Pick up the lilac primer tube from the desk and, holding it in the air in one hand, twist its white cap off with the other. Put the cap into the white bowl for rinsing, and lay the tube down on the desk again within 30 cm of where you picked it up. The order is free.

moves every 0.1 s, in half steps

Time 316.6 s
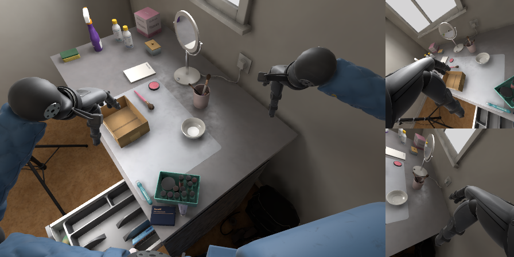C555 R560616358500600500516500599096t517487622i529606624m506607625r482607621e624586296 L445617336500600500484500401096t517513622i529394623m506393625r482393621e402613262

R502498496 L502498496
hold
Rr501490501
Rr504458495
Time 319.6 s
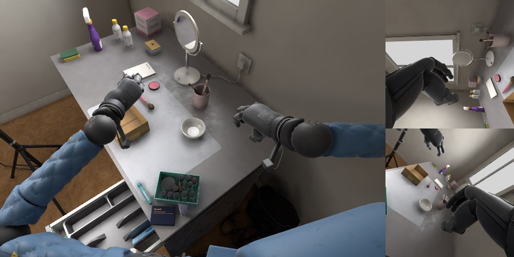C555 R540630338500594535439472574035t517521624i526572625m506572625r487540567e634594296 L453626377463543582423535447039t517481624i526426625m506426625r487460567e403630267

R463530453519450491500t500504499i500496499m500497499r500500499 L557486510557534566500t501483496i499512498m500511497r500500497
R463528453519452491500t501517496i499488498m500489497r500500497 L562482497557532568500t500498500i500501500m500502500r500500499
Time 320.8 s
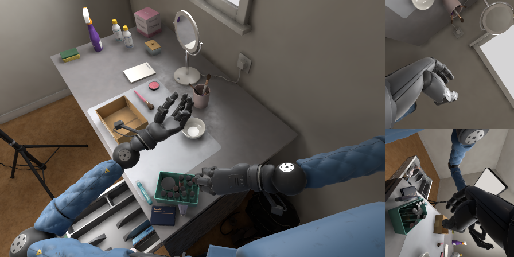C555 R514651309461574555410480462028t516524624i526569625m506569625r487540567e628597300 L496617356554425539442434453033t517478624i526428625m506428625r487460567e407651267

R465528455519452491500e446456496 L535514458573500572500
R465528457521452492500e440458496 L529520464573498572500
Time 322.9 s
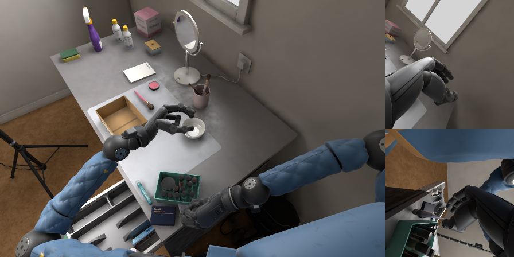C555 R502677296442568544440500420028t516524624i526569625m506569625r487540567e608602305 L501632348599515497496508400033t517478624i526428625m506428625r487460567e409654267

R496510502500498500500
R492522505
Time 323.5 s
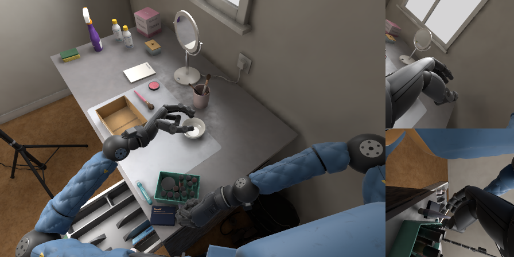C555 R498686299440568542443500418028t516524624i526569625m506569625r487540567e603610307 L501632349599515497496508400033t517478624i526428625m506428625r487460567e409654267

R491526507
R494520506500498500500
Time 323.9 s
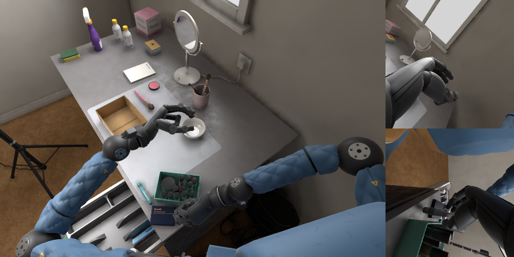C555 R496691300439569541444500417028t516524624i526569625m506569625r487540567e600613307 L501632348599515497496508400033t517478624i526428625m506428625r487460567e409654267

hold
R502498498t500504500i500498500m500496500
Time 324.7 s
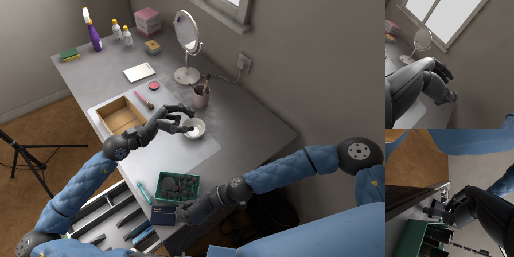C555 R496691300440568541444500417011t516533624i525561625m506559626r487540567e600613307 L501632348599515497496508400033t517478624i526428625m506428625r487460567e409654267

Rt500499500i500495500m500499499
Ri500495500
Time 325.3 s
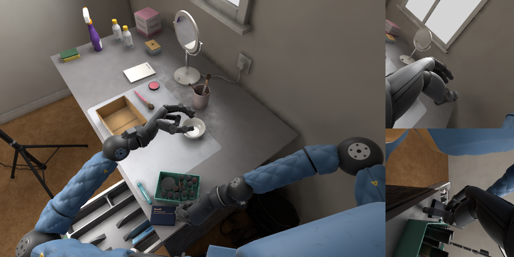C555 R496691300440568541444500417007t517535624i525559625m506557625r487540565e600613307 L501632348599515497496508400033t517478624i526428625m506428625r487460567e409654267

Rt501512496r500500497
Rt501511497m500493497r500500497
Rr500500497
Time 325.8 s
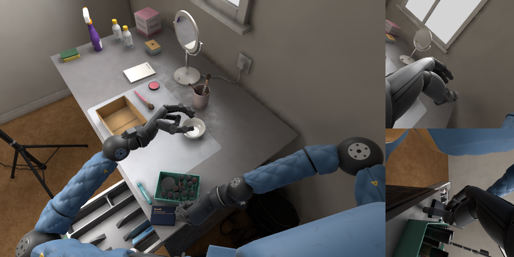C555 R496691300440568541444500417007t517535624i525559625m506557625r487540561e600613307 L501632348599515497496508400033t517478624i526428625m506428625r487460567e409654267

R504480496
R506460494
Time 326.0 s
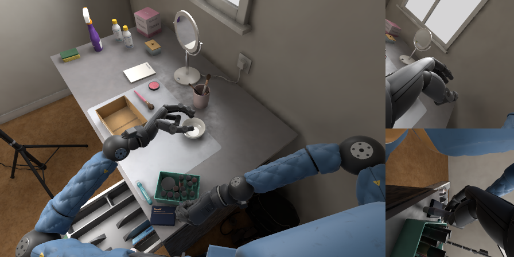C555 R496690300440568541444500417007t517535624i525559625m506557625r487540559e600612307 L501632349599515497496508400033t517478624i526428625m506428625r487460567e409654267

R511438491r500501498
R517418489498502502500
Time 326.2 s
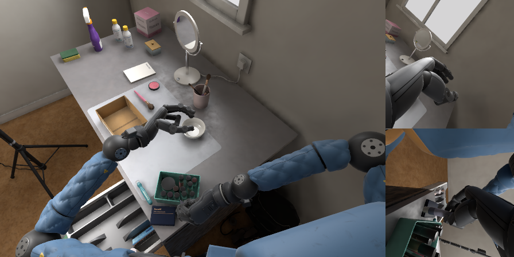C555 R498681299439568541444500417007t517535624i525559625m506557625r487541558e602606306 L501632348599515497496508400033t517478624i526428625m506428625r487460567e409654267

R523408494494506504500
R526410502488510505500r500501499
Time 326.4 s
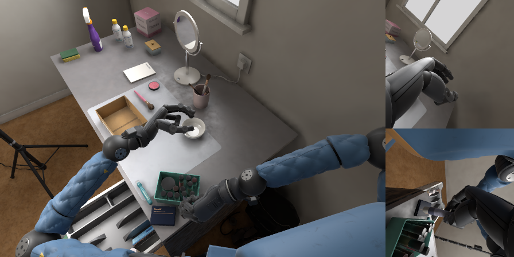C555 R500671299440569540442496419007t517535624i525559625m506557625r487541557e605598304 L501632348599515497496508400033t517478624i526428625m506428625r487460567e409654267

R531426516475522510500
R536442529463532515500
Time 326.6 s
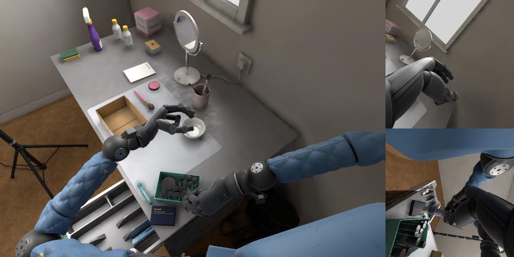C555 R504663302441571538434485426007t517535624i525559625m506557625r487542557e612594302 L501632348599515497496508400033t517478624i526428625m506428625r487460567e409654267

R539456537456536519500
R537462537456536519500
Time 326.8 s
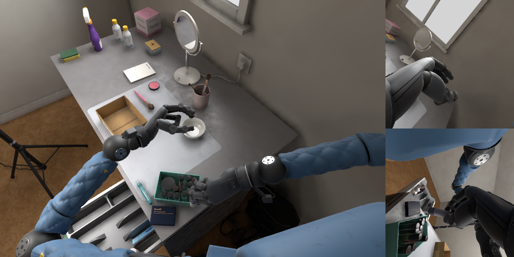C555 R508659306441573534426468440007t517535624i525559625m506557625r487542557e621598302 L501632349599515497496508400033t517478624i526428625m506428625r487460567e409654267

R537464537459538517500
R537466537459538517500
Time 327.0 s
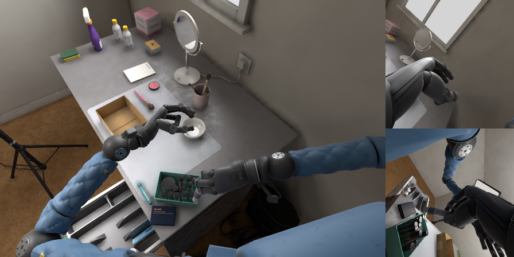C555 R512655310441574531421455458007t517535624i525559625m506557625r487542557e629604301 L501632348599515497496508400033t517478624i526428625m506428625r487460567e409654267

R537466537456536519500
R537466537456536519500
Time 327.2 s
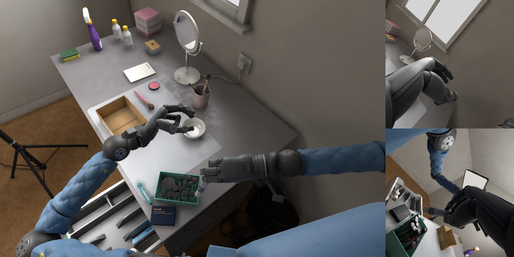C555 R516652314439575527420444478007t517535624i525559625m506557625r487542557e637610300 L501632348599515497496508400033t517478624i526428625m506428625r487460567e409654267

R539468537459538517500
R539470537459538517500
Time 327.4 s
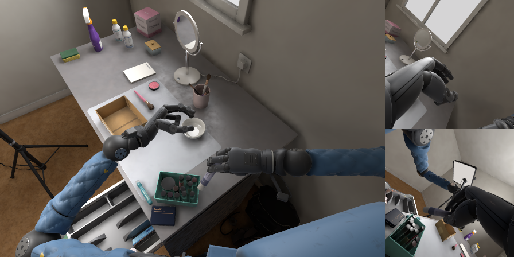C555 R520648319438575523423437499007t517535624i525559625m506557625r487542557e643618298 L501632348599515497496508400033t517478624i526428625m506428625r487460567e409654267

R537474537459538517500
R537478537457536517500
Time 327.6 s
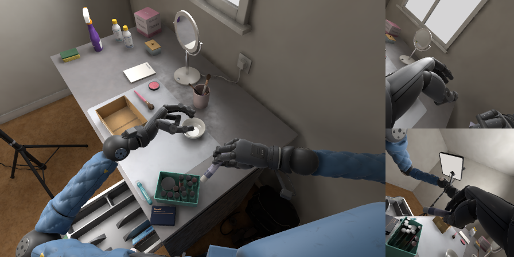C555 R524646323437575520428434521007t517535624i525559625m506557625r487542557e647626296 L501632348599515497496508400033t517478624i526428625m506428625r487460567e409654267

R537480537456536519500 L506498496
R538482535458538519500 L514500495
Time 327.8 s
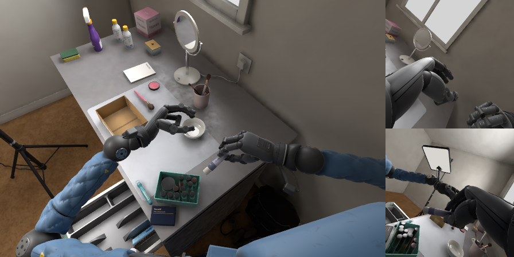C555 R528644327434573516437434542007t517535624i525559625m506557625r487542557e650634294 L502632348599516497496508400033t517478624i526428625m506428625r487460567e409654267

R540486535459538517500 L522500496
R539486537459538517500e507536484 L526500496
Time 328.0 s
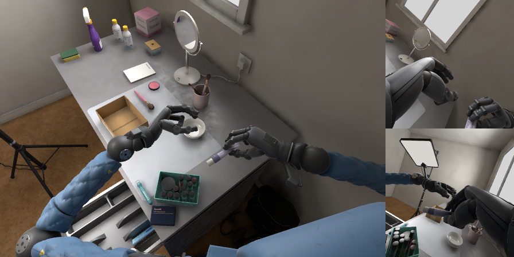C555 R532643330432572514446438557007t517535624i525559625m506557625r487542557e651640291 L504632348599515497496508400033t517478624i526428625m506428625r487460567e409653268

R537488537459538517500 L530502496
R538488535459538517500 L532504496
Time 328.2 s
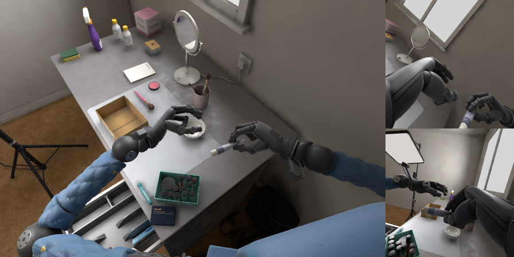C555 R537642336429569513463448577007t517535624i525559625m506557625r487542557e652643290 L508633348599516497496508400033t517478624i526428625m506428625r487460567e409653270

R538490535459538517500 L532504496
R538488535456536519500 L530502496500502500500
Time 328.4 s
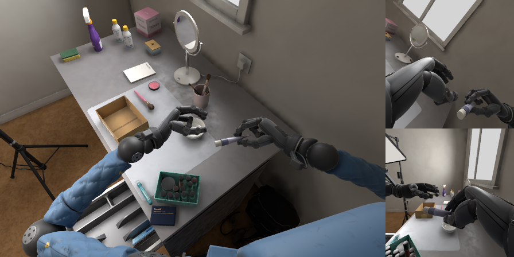C555 R541641340426566512478460589007t517535624i525559625m506557625r487542557e652646289 L511634348599515497495508400033t517478624i526428625m506428625r487460567e410654273

R538488535459536517500 L528502496
R534490533461534515500 L526502496500500502500
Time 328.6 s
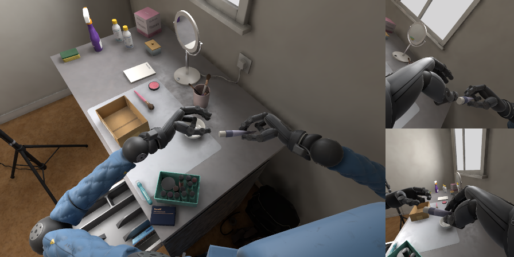C555 R544640343424564512489470595007t517535624i525559625m506557625r487542557e652646289 L513634348599515496495508400033t517478624i526428625m506428625r487460567e412656275

R526492524471528512500 L522500496
R519492515481518509500 L516500497
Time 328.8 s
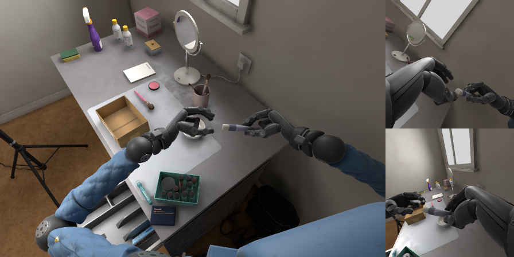C555 R547639347422561513503484599007t517535624i525559625m506557625r487542557e651646290 L516635348599516496495508400033t517478624i526428625m506428625r487460567e414658276

R510494505490508503500
hold
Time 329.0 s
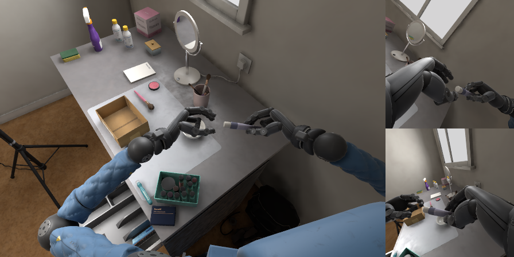C555 R548639347422561512505487599007t517535624i525559625m506557625r487542557e651646290 L517635348599516496495508400033t517478624i526428625m506428625r487460567e415659277

hold
hold
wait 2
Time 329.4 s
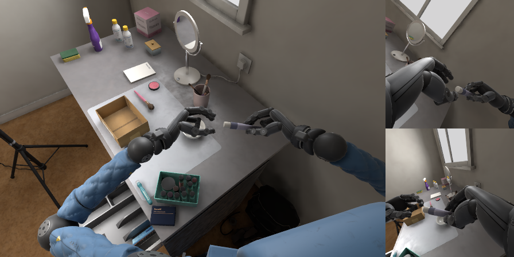C555 R548639347422561512505487599007t517535624i525559625m506557625r487542557e651646290 L517635348599516496495508400033t517478624i526428625m506428625r487460567e415659277

hold
Rt500510497m500493496r500501500 L500498498
hold
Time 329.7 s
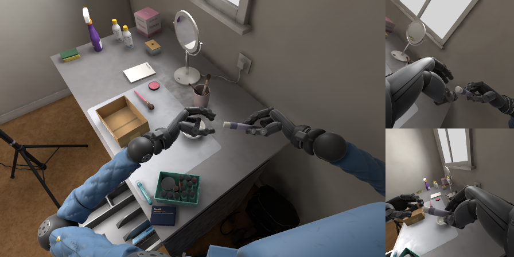C555 R548639347422561512505487599007t517535624i525559625m506557624r486543557e651646290 L517635348599516496495508400033t517478624i526428625m506428625r487460567e415659277

hold
hold
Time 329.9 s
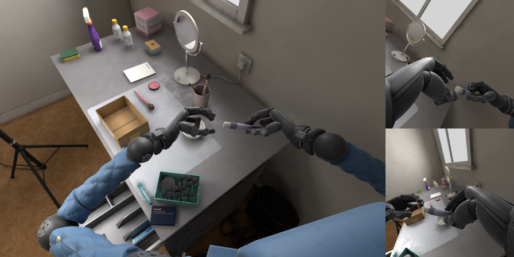C555 R548639347422561512505486599007t517534624i525559625m506557624r486543557e651646290 L517635348599516496495508400033t517478624i526428625m506428625r487460567e415659277

L516500497500500498500
L530504496
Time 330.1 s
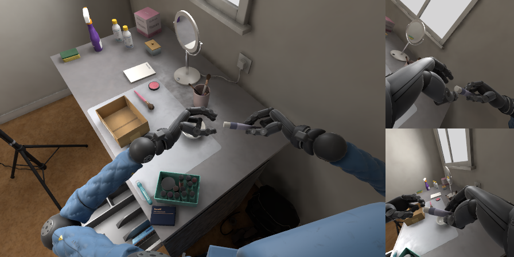C555 R548639347422561512505486599007t517534624i525559625m506557624r486543557e651645290 L519635348599515496495508400033t517478624i526428625m506428625r487460567e416661278

L540504497500502498500
L540504497
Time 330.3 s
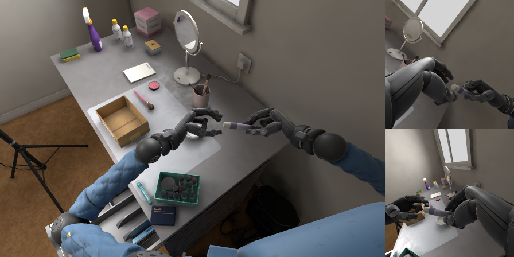C555 R548639347422561512505487599007t517534624i525559625m506557624r486543557e651646290 L523636348599515495494508400033t517478624i526428625m506428625r487460567e419665280

L536504497
L529502494
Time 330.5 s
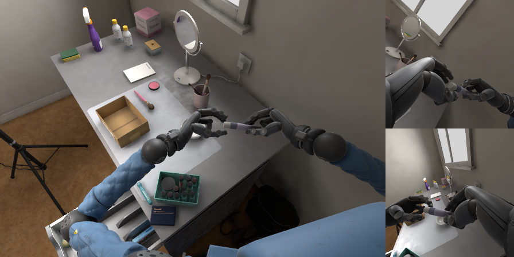C555 R548639347422561512505487599007t517534624i525559625m506557624r486543557e651646290 L527637348599515495494508400033t517478624i526428625m506428625r487460567e423668282

L514498495
L504498498
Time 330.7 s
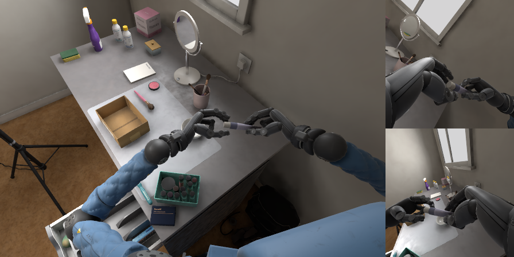C555 R548639347422561512505486599007t517534624i525559625m506557624r486543557e651646290 L528637348599515496494508401033t517478624i526428625m506428625r487460567e425670283

hold
Lt500495500i500505500m500505500
hold
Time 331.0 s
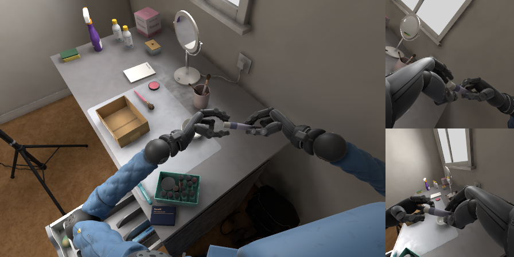C555 R548639347422561512505486599007t517534624i525559625m506557624r486543557e651646290 L528637348599515496494508401032t517477624i526429625m506429625r487460567e425670283

Lt500495500i499505500m500505500
Lt500496500i499506500m500505500
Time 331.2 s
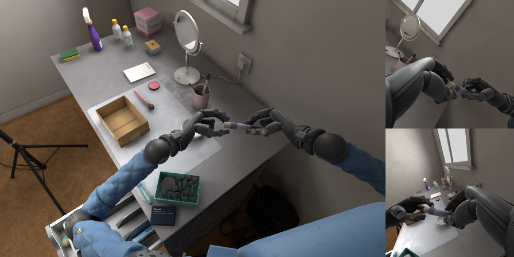C555 R548639347422561512505486599007t517534624i525559625m506557624r486543557e651646290 L528637348599515496494508401024t517474624i525433625m506433625r487460567e425670283

Lt500496500i499505500m500505500
Li499506500m500505500
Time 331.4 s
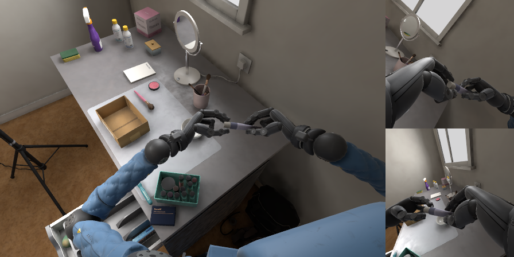C555 R548639347422561512505486599007t517534624i525559625m506557624r486543557e651646290 L528637348599515496494508401019t517471624i525436625m506436625r487460567e425670283

Lt500496500i499506500m500505500
Lt500496500i499506500m500505500
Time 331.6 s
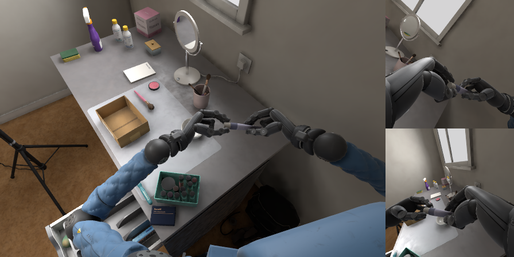C555 R548639347422561512505487599007t516534624i525559625m506557624r486543557e651646290 L528637348599515496494508400014t517470624i525439625m506439625r487460567e425670283

Lt500498500i500501500m500505500
Lt500501500m500505500
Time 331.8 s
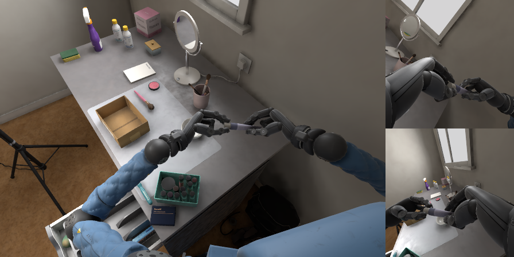C555 R548639347422561512505487599007t516534624i525559625m506557624r486543557e651646290 L528637348599515496494508400012t517469624i525440626m506441625r487460567e425670283

Lt500493498i500506498m500502498r500500499
R500496498500502502500 Lt501483495i499511497m500505497r500500497
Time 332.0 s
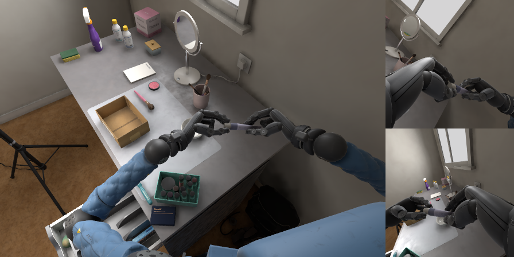C555 R548639347422561512505487599007t516534624i525559625m506557624r486543557e651646290 L528637348599515496494508400013t517470624i525440625m506442625r487460567e425670283

Lt502479493i499512496m500507496
R500498498 Lr500500497
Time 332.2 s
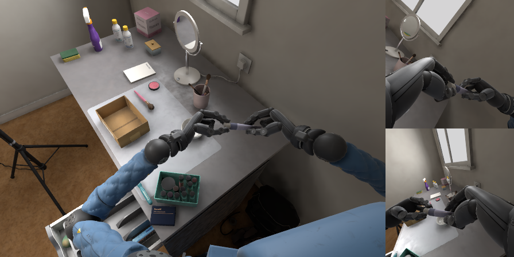C555 R548639347422561513506487599007t516534624i525558625m506557624r486543557e651646290 L528637348599515496494508400010t516468623i524442625m506442624r487460565e425670283

Lm500508496r500500497
Lr500500497
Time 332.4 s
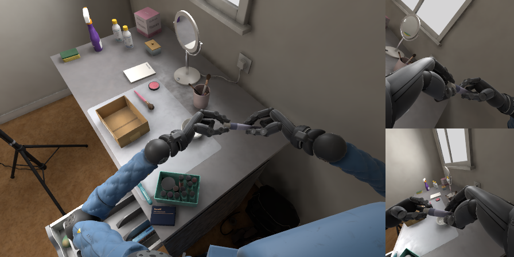C555 R548639347422561513506487599007t516534624i525558625m506557624r486543557e651646290 L528637348599515496494508400009t517467623i524442625m506442624r487460563e425670283

Lr500500497
hold
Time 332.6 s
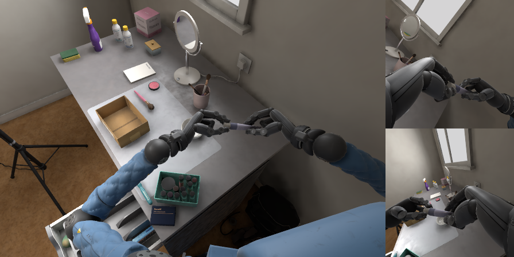C555 R548639347422561513506487599007t516534624i525558625m506557624r486543557e651646290 L528637348599515496494508400009t517467623i524442625m506442624r487460561e425670283

Lr500500497
Rt502519494i499491497m500490496r500499501 Lt503479493i499513495m500509496
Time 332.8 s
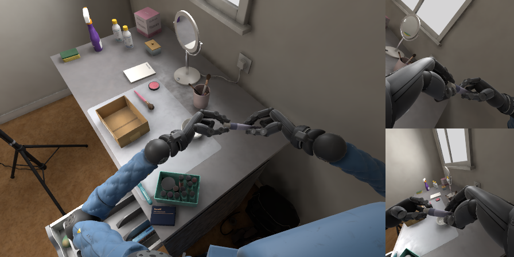C555 R548639347422561513506487599007t516534624i525558625m506557624r486543557e651646290 L528637348599515496494508400009t517467623i524442625m506442624r487460560e425670283

Rt503528488i499486494m500485492 Lr500499498
Rt504531487i499485494m500484492
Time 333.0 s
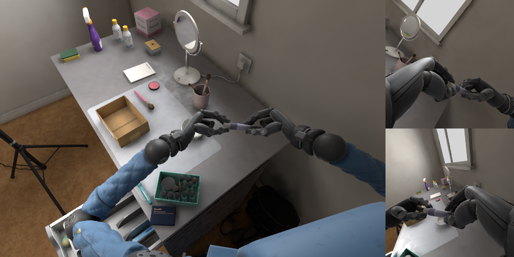C555 R548639347422561513506487599006t516535624i524558624m506556624r487542558e651646290 L528637348599515496494508400009t517467623i524442625m506442624r487459558e425670283

Rr500500499 Lt503478492r500499499
Rr500501499 L502496496486498501500
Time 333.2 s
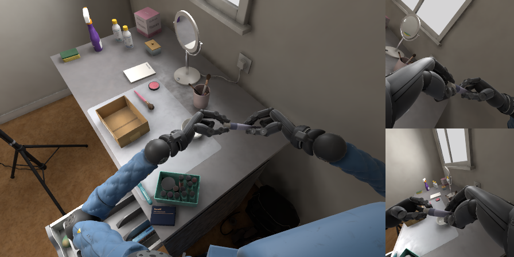C555 R548639347422561513506487599006t516535624i524558624m506556624r487542557e651646290 L528637348599515496495506400008t516467623i524442625m506442624r487459558e425670283

L502496496460494501500
L502496498436490503500r500499499
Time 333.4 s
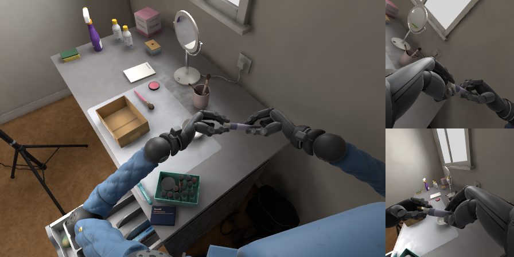C555 R548639347422561513506487599005t516535624i524558625m506556624r486543557e651646290 L528637348599514496498487401008t515467623i524442625m506442624r487458557e426669285

L502496498421490504500
L502496498415488504500
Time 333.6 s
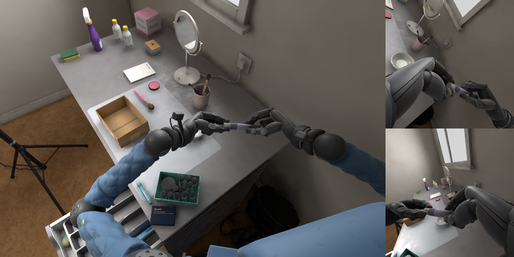C555 R548639347422561513506487599005t517536624i525559625m506556625r486543557e651646290 L528637348599514495502457410008t513467623i524443625m506441625r486458557e428666290

L500496498411488505500t508477491m500512494
Ri499483493m500484491 L502496498411488505500t510474490i499513495m500514493
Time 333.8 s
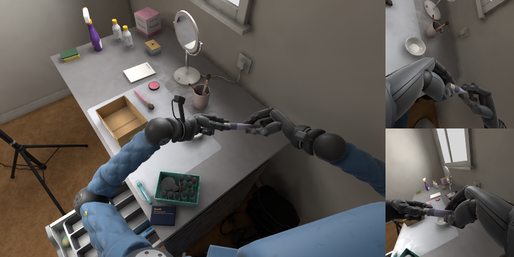C555 R548639347422561513506487599005t517536624i525559625m506556625r486543557e651646290 L528636348599514495507429429008t512467623i524444624m506441625r486458556e430662297

L502496498411488505500t512471488i499514494m500516492
L502498496419488504500t512470487i499514494m500516492
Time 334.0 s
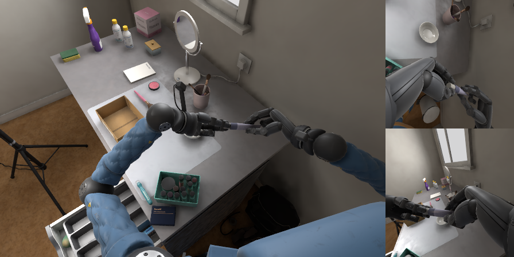C555 R548639347422561513506487599005t517536624i525559625m506556625r486543557e651646290 L528636348599514496511410457008t515467623i524443625m506442624r486458556e434657303

L500498498434490503500i499515494
L500496498456494503500i499517493m500514493
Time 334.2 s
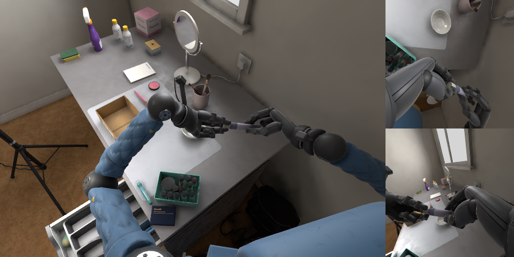C555 R548639347421561513506487599005t517536624i525559625m506556625r486543557e651646290 L528637348599514496513403479008t519466623i525441625m506443624r486458556e437655307

L502496498482498501500t504474489m500512494
Lt502477491i499517493m500510495r500499500
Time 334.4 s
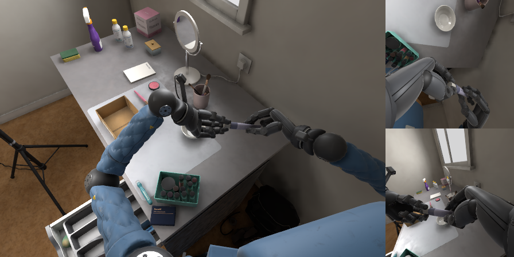C555 R548639347421561513506487599005t517536624i525559625m506556625r486543557e651646290 L528637348599515495514402483008t519466623i525441625m506443624r486458556e438654308

L500498498500500500500t502479492i499516494m500509496
Lt502476490i499517493m500511495
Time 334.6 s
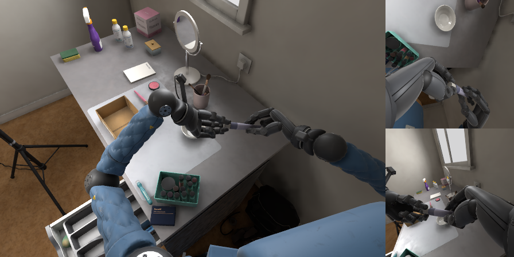C555 R548639347421561513506487599005t517536624i525559625m506556625r486543557e651646290 L528637348599515495514402483008t519466623i525441625m506443624r486457556e438654308

Rt502522492i499487495m500487493 L502498498486498501500t502479492i499515494m500509495
Rt501517494i499490496m500489494 L502498498462494501500t501486496i499511496m500505497r500500499
